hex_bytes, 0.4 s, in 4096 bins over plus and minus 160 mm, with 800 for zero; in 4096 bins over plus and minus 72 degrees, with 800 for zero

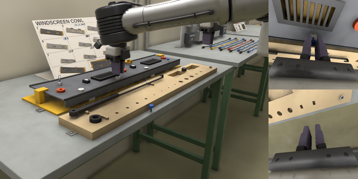R 352 190 1198, 0 100 0, 68 0 73, 13. L -63 284 1006, -1 100 1, 62 0 78, 13. Base. Camera 344, 1 34 94, 100 -2 0

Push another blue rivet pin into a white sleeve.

800800800800800800DC17FE802879800800800FFF800800800
